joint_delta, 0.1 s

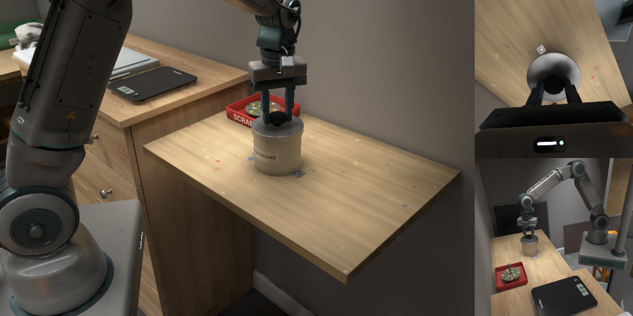R joints -17 24 22 97 -10 60 127, 479 283 122, 0 0 -100, -100 -10 0, 38. Torso joints 483. Base. Camera 316 -531 525, 8 85 -52, 99 -12 -5

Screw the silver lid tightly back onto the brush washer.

R450498436495526503752462 B500500500
